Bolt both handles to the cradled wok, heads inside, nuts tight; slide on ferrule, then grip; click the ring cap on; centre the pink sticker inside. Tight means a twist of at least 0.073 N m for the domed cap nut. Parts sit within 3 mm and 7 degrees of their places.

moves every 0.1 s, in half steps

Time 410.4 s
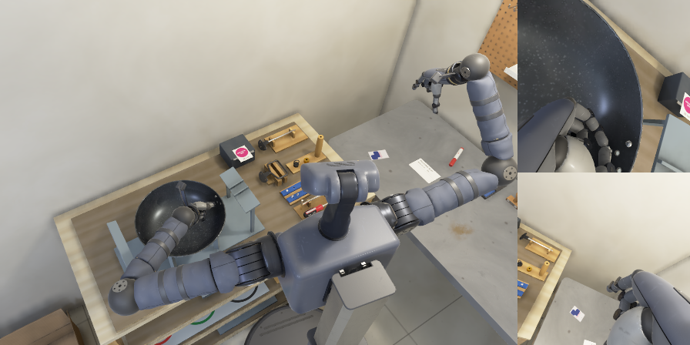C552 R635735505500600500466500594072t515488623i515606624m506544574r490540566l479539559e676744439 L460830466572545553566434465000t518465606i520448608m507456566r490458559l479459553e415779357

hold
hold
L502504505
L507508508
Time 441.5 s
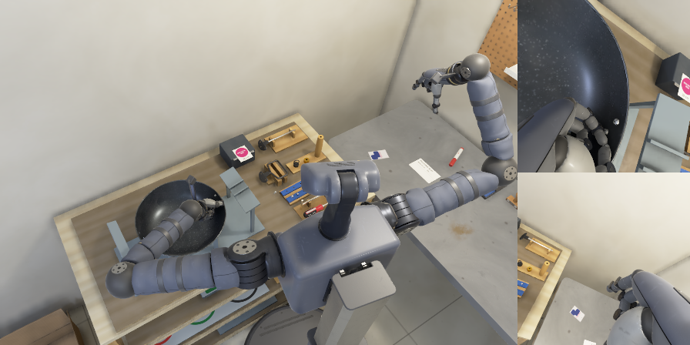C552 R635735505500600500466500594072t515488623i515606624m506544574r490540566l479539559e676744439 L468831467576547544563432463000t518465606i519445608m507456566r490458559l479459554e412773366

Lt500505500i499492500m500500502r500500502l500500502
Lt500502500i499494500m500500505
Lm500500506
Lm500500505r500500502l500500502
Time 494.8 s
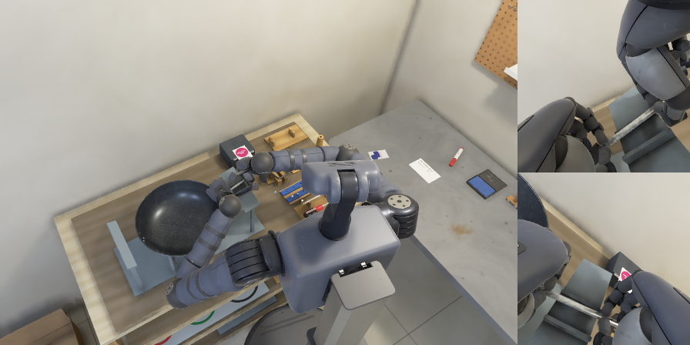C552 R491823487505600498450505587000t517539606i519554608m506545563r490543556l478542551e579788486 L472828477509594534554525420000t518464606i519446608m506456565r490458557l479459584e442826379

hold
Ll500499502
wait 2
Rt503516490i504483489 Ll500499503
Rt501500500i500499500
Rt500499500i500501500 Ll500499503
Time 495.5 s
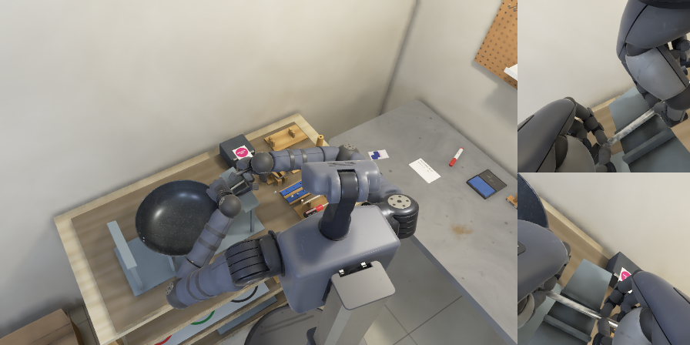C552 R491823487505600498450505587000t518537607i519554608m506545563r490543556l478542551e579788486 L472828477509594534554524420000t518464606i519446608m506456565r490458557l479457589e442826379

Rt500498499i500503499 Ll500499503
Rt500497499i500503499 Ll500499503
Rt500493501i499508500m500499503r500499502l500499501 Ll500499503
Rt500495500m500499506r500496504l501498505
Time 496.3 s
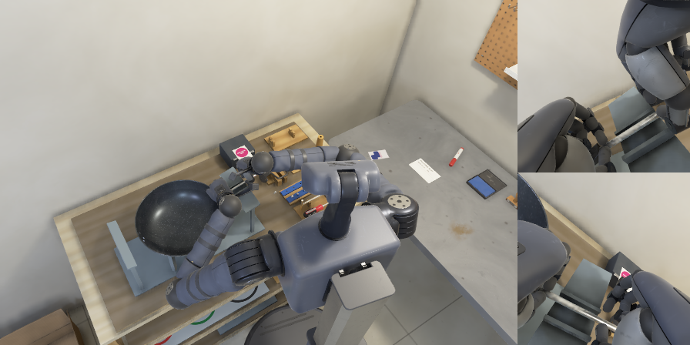C552 R491823487505600497450505587007t517531606i518562608m506544572r490541562l479539557e579788486 L472828477509594534554525420000t518464606i519447608m506456565r490458557l478456594e442826379

Rm500500502r500501503
Rm500500502r500500502
Rl500500501
Rr500499501
Rr500499501 Ll500500502
hold
Ll500500502
Ll500499503
hold
Ll499499503
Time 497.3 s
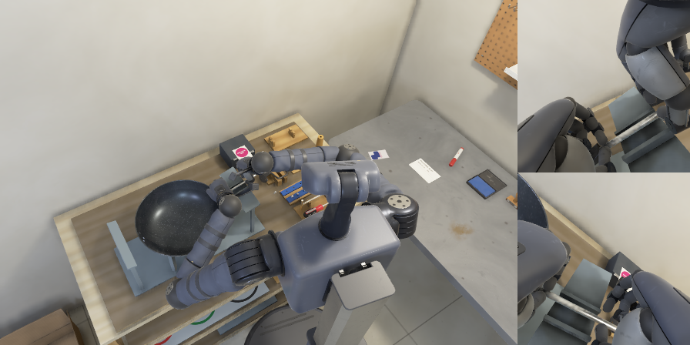C552 R491823487505600497450505587007t517531607i518562608m506544574r490540566l479539560e579788486 L472828477508594534554525420000t518464606i519447608m506456565r490458557l478455598e442826379

hold
hold
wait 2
R504494502
R507486503
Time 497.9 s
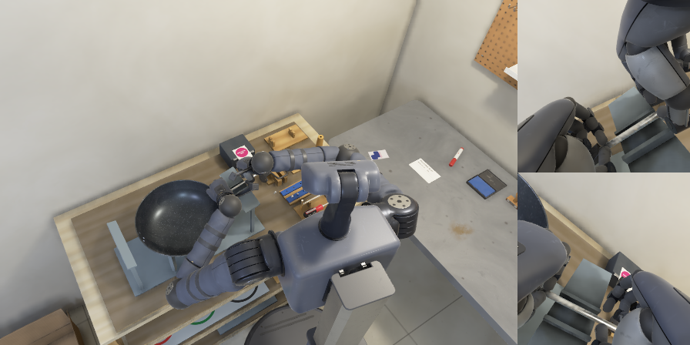C552 R491822487505600497450505587007t517531607i518562608m506544574r490540566l479539560e579787487 L472828477509594534554525420000t518464606i519447608m506456565r490458557l477454600e442826379

R519474511
R535466520
R556458532
R575458543500502500500e575480518
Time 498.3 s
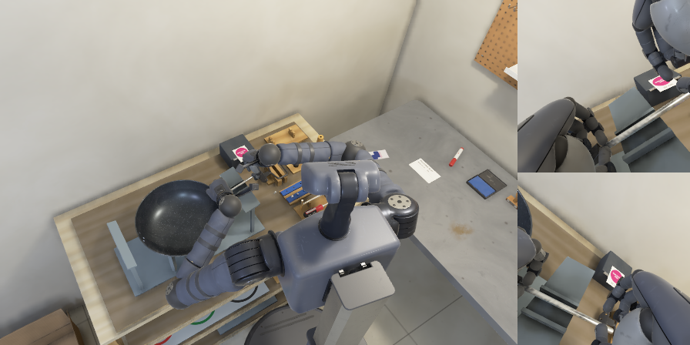C552 R498815492505600498450504587007t517531607i518562608m506544574r490540566l479539560e586785489 L472828477509594534554525420000t518464606i519447608m506456565r490458557l477454600e442826379

R591482547499508502500e586488513
R598510544499516502500
R605532541502522501500
R605542539502524501500
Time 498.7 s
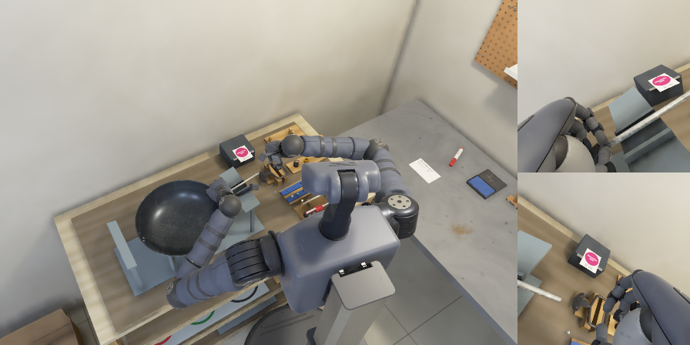C552 R519816502503600498460503591007t517531607i518562608m506544574r490540566l479539560e607785490 L472829477509594534554524420000t518464606i519447608m506456565r490458557l477454600e442827380

R607546540502524501500
R607544540502526501500e597510474
R607546540502526501500e595504468
R607546540501526503500e592504462
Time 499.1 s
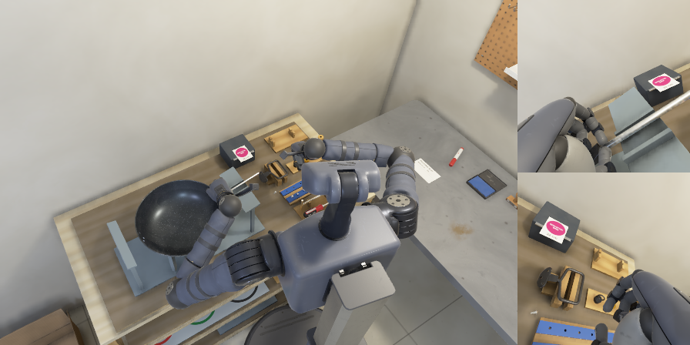C552 R543826510501600499478502597007t517531607i518562608m506544574r490540566l479539560e628788484 L473828477509594534554525420000t518464606i519447608m506456565r490458557l477454600e442826379

R607544540502524501500e584502459
R603542540502524501500e575498459
R584534533502520501500
R560526523500514500500
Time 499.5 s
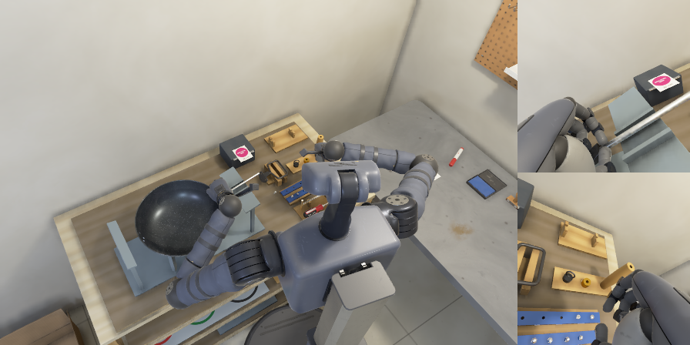C552 R564835519500600499495501600007t517531607i518562608m506544574r490540566l479539560e645788476 L473829477508594534554525420000t518464606i519447608m506456565r490458557l477454600e442827380

R530514511500508500500
hold
hold
hold
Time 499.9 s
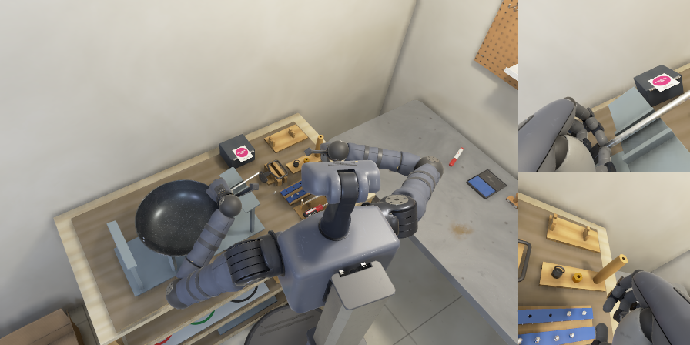C552 R568837520500600499498501600007t517531607i518562608m506544574r490540566l479539560e647788474 L472828477509594534554525420000t518464606i519447608m506456565r490458557l477454600e442827380

hold
R504516500500488500500t500499500i500502500
R506536501500474500500
R511558500503462499500
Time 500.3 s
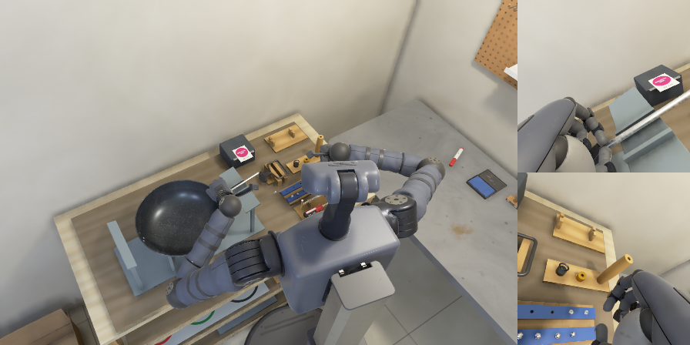C552 R569841520500600499489501599008t517530607i518564608m506544574r490540566l479539560e649788472 L472828477509594534554525420000t518464607i519447608m506456565r490458557l477454600e442827380

R512572503502456501500
R510574502500466500500
R505566502500482500500
R502550501502492501500e497510497
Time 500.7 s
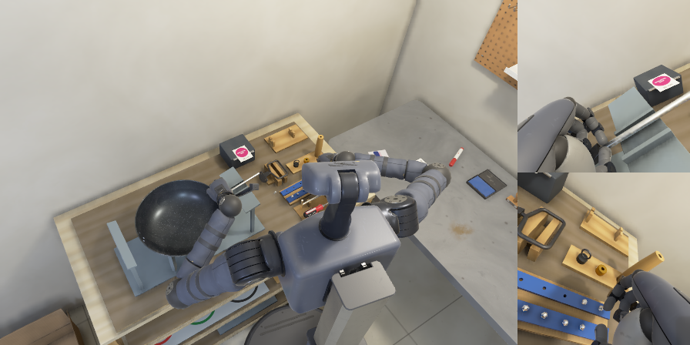C552 R571856521501600500466500594009t517530607i518564608m506544574r490540566l479539560e653791468 L473828477508594534554525420000t518464607i519447608m506456565r490458557l477454600e442827380

R500534500
R500516500
hold
hold
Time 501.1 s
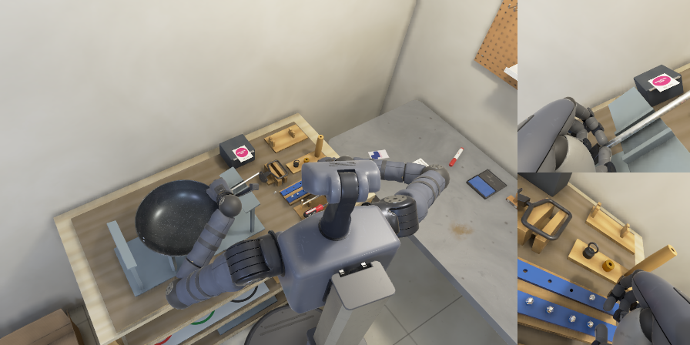C552 R571860521500600501465500593009t517530607i518564608m506544574r490540566l479539560e652792468 L473828477508594534554525420000t518464607i519447608m506456565r490458557l477454600e442826379

hold
hold
R500508500500506500500
R500520500498510499500
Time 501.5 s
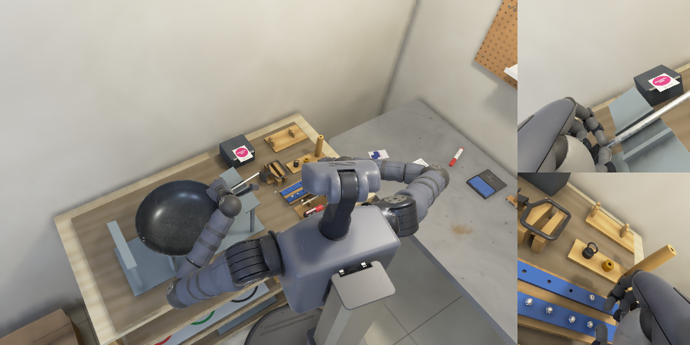C552 R571861521500600501466499594009t517530607i518564608m506544574r490540566l479539560e652792468 L473828477508594534554525420000t518464607i519447608m506456565r490458557l477454600e442826379

R498528499498512499500
R498532499500514500500
R501528498
R501518498
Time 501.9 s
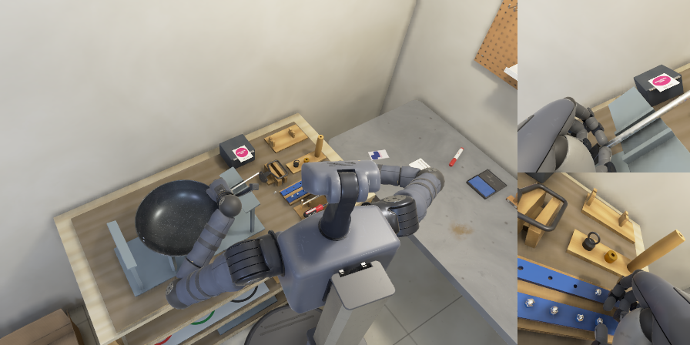C552 R571867521500600500474500597009t517530607i518564608m506544574r490540566l479539560e650796468 L472829477508594534554525420000t518464607i519447608m506456565r490458557l477454600e442826379

R500512500
R500508500
hold
Rt500499500
hold
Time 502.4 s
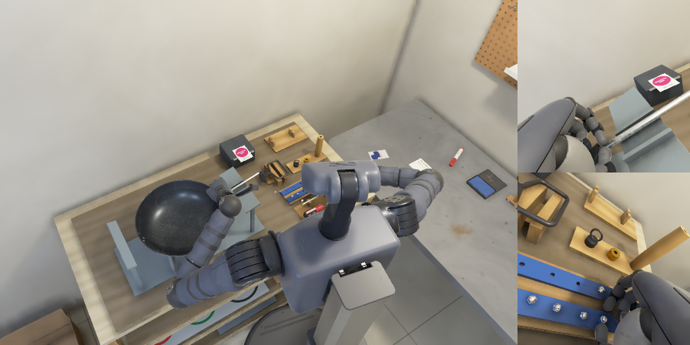C552 R571869521500600500474500597009t517530606i518564608m506544574r490540566l479539560e649797468 L473828477508594534554525420000t518464607i519447608m506456565r490458557l477454600e442826379

hold
Rt500505500i500495500
hold
Ri500499500
Ri500501499
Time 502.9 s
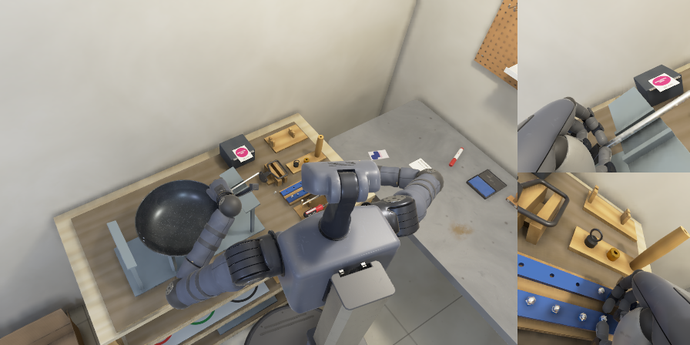C552 R571869521500600500474500597003t517534606i518562608m506544574r490540566l479539560e649797468 L472829477509594534554525420000t518464607i519447608m506456565r490458557l477454600e442826379

hold
Rt500501501
Rt500502500
hold
Rt500502500
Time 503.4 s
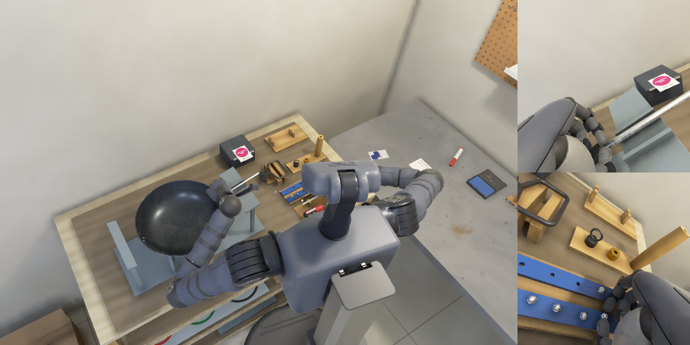C552 R571869521500600500474500597002t517537606i518563608m506544574r490540566l479539560e649797468 L473828477508594534554525420000t518464607i519447608m506456565r490458557l477454600e442826379

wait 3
Rt500497500i500498500
Rt500499499i500497499m500500497r500500498l500501498
Rr500500497l501500497
Rm500500497l501500497
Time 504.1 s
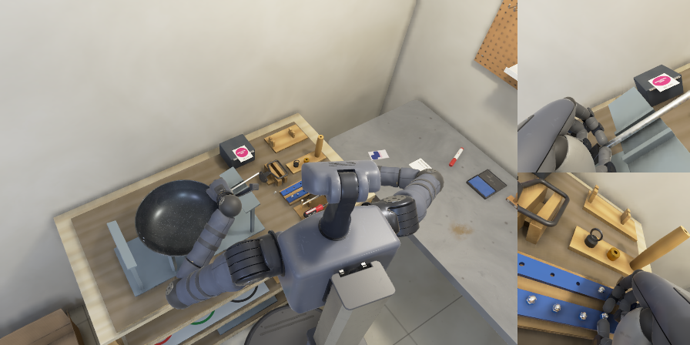C552 R571869521500600500474500597001t517536606i518561607m507544572r490540564l479539558e649797468 L473828477508594534554525420000t518464607i519447608m506456565r490458557l477454600e442826379

Rt500501500i500499500m500500497r500500497l500500498
Rt500500501i500498501m500500503r500500503l500500503
Rt500502501i500496501
Rt500502501
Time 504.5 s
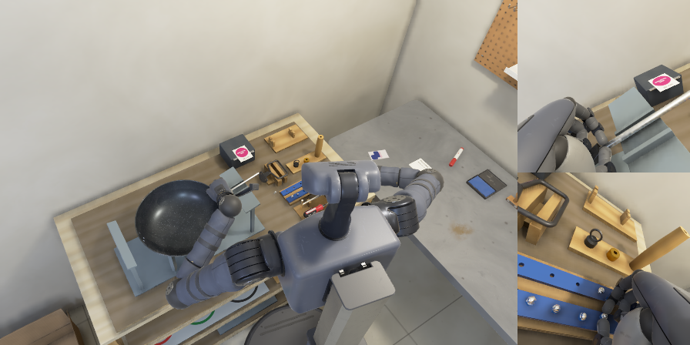C552 R571869521500600500474500597000t517537606i518559608m507543574r490540566l479539559e649797468 L472828477508594534554525420000t518464607i519447608m506456565r490458557l477454600e442826379

Rt500502500i501495500
Rt500499499i500499499
Rt500500498i500498499m500500498r500500498l500500498
Ri500499499m500500497r500500497
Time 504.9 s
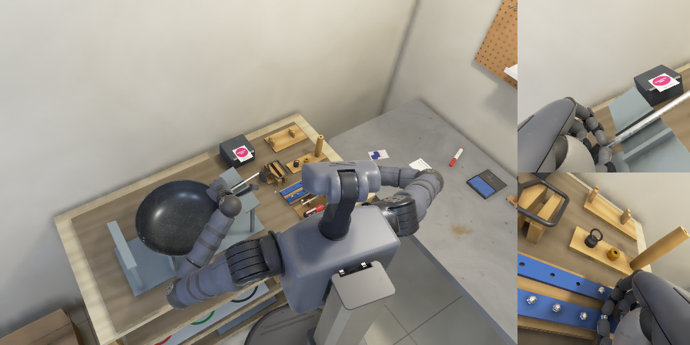C552 R571869521500600500474500597000t517537606i519557607m507544573r490540565l479539559e649797468 L472828477508594534554525420000t518464607i519447608m506456565r490458557l477454600e442826379

Rt500502499i500498500m500500497l501500497
Rm500500497r500500497
Rt501502500m500500497r500500497l500500498
Rm500500497l500501498
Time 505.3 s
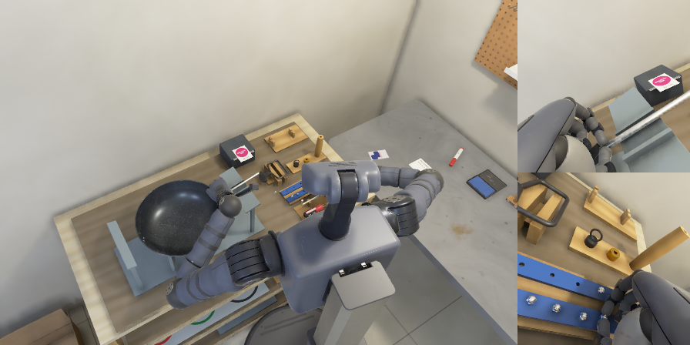C552 R571869521500600500474500597000t518537606i519557608m507544569r490540561l479539556e649797468 L472828477508594534554525420000t518464607i519447608m506456565r490458557l477454600e442826379

Rr499501498
Rt500502499l500501499
R500500500
R500496500
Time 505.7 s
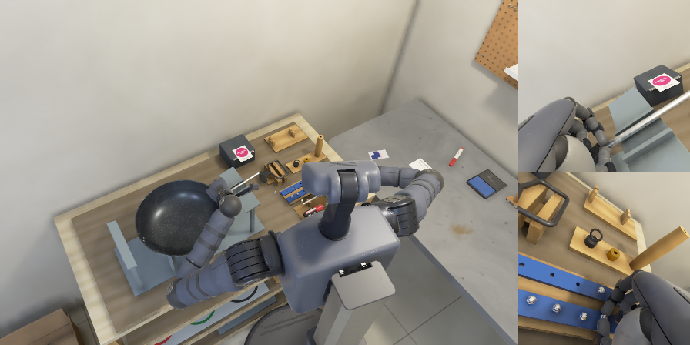C552 R571869521500600500474500597000t518537606i518557608m507544568r490541560l478540555e649797468 L473828477508594534554525420000t518464607i519447608m506456565r490458557l477454600e442826379

R500494500
R500492500
R500492500
hold
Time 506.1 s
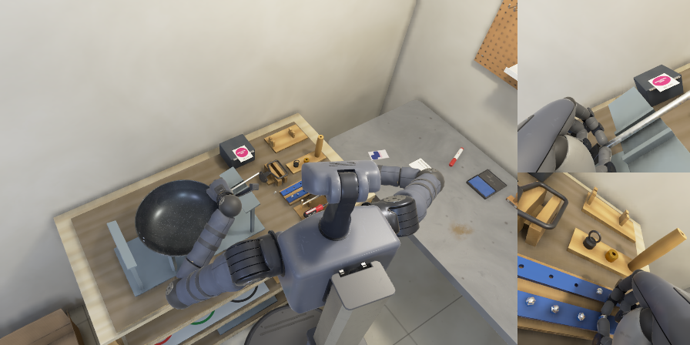C552 R571867521500600500474500597000t518537606i518557608m507544568r490541560l478540555e650797468 L473828477508594534554525420000t518464607i519447608m506456565r490458557l477454600e442826379

hold
hold
R498478499
R495454498498500504500
R477444492492500512500
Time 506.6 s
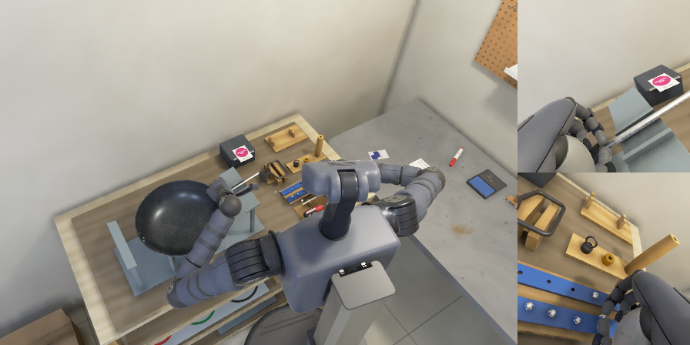C552 R570863521499600500474500597000t518537606i518557608m507544568r490541560l478540555e651795468 L473828477508594534554525420000t518464607i519447608m506456565r490458557l477454600e442826379

R457448483486498520500
R438458477481498529500e492490512
R425470471477498536500
R422476469474496539500
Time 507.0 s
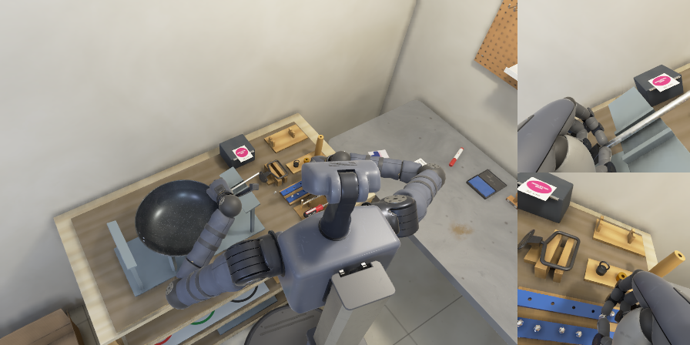C552 R557853515479597487472507596000t518537606i518557608m507544568r490541560l478540555e649793470 L472829477508594534554525420000t518464607i519447608m506456565r490458557l477454600e442826379

R422480469474496539500
R422478469476498539500
R420478468474498539500
R419478470474496539500e474518508
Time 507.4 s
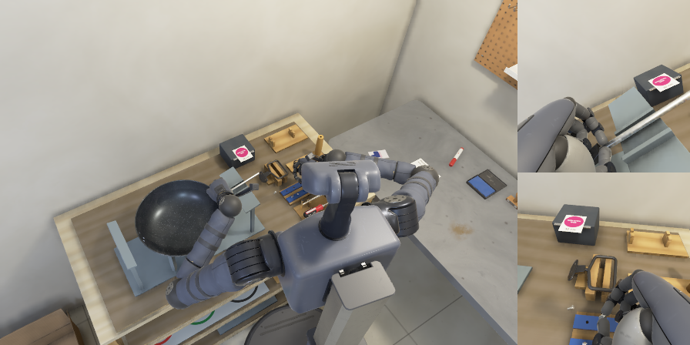C552 R539848508454583468466517593000t518537606i518557608m507544568r490541560l478540555e645797471 L473828477508594534554525420000t518464607i519447608m506456565r490458557l477454600e442826380

R420480468474496539500
R420482468475498537500t500501500i500498498r500500501
R420482468475498537500 L500500500
R420480468474498539500
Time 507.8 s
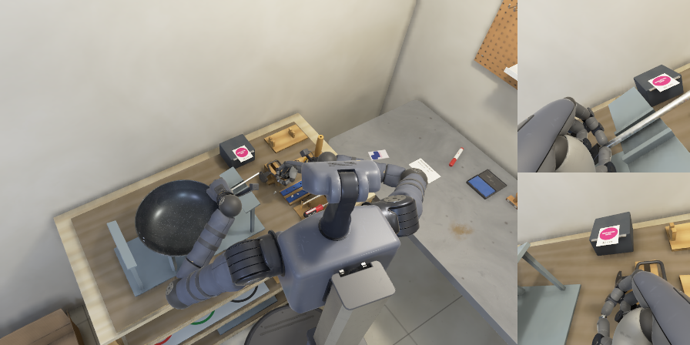C552 R520843500434559452458524587000t518537606i519557607m507544568r490541561l478540555e637803472 L473828477508594534554525420000t518464607i519447608m506456565r490458557l477454600e442826379

R422482469475496537500
R437486474481498529500
R455490482485500519500
R475494491491500511500
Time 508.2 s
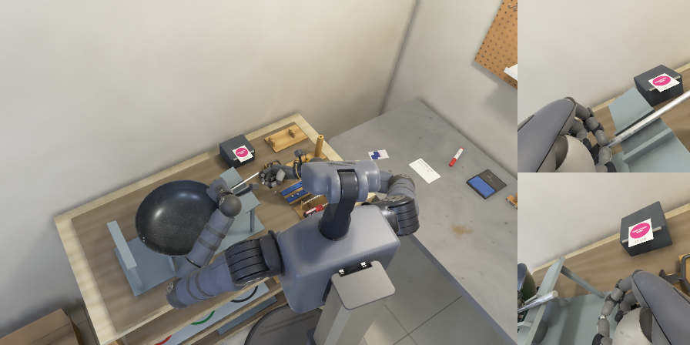C552 R506839494425535444451528583000t518537606i519556607m507544568r490541561l478540555e629811471 L472829477509594534554525420000t518464607i519447608m506456565r490458557l477454600e442826380

hold
hold
R503500499t500502499
Ri500499500
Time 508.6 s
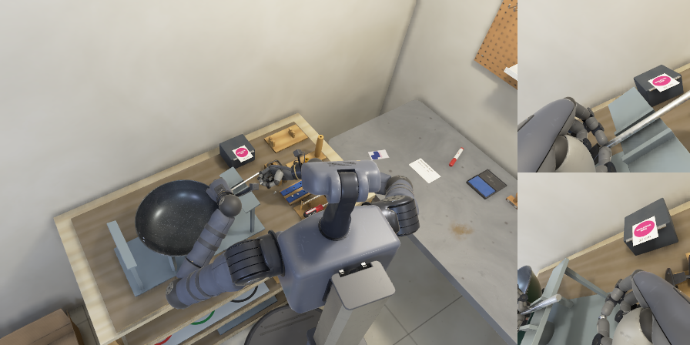C552 R505838494425533443450528582000t518537606i519556607m507544568r490541561l478540555e628812471 L473828477508594534554525420000t518464607i519447608m506456565r490458557l477454600e442826380

hold
hold
Re501486512
Re504464526
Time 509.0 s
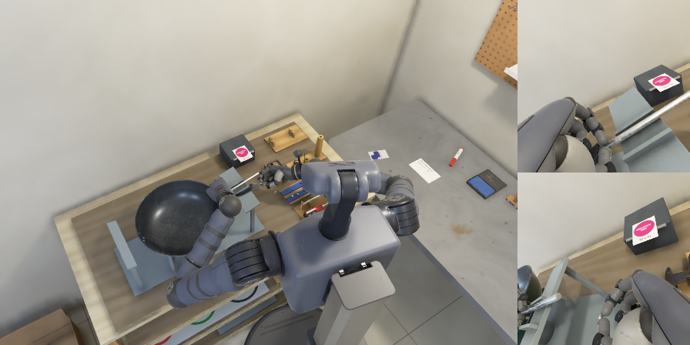C552 R505838494425533443450528582000t518538606i519556607m507544568r490541561l478540555e628810472 L472829477508594534554525420000t518464607i519447608m506456565r490458557l477454600e442826380

R500498500i500498500e505450533
Re500448533
R500500500t500501501i500499501m499500507r500499505l500499505e497450531
Rt500503501i501496500e497468521
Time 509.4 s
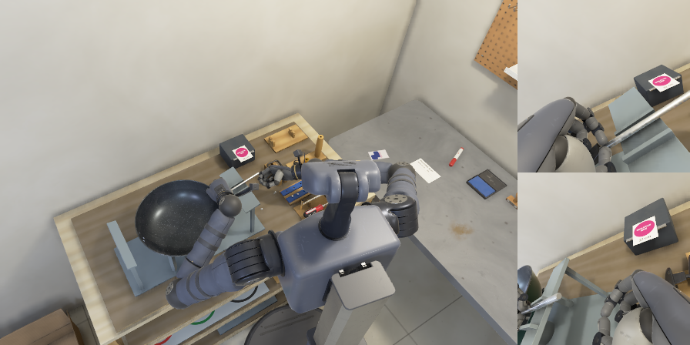C552 R505838494424533443450528582000t518539605i519555608m507543569r490541562l478540556e629800479 L472828477508594534554525420000t518464607i519447608m506456565r490458557l477454600e442826380

Rt500503501
Rt500501500i500499500l501500501
Rt500502499i500498499m500500499r500500499l501500499
Rm500500497r500501498l501500497 L500500500
